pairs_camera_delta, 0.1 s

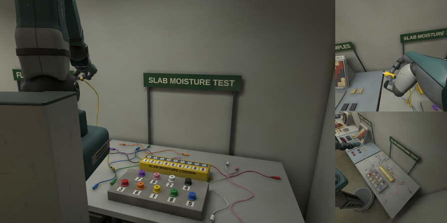R -387 -140 966, -62 53 58, 58 -19 79, 2, tips 18 34 107, 18 57 109, 6 45 62. Base. Camera 597, 0 -97 -25

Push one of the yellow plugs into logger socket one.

position x=-31 y=-27 z=+29 rotation rx=+3.4 ry=-4.7 rz=-6.5 grip=-2 thumb thumb_x=+2 thumb_y=+23 thumb_z=-16 index index_x=+5 index_y=-23 index_z=-17 middle middle_x=+0 middle_y=+0 middle_z=+0 | base forward=+0 left=+0 turn_left=+0.0
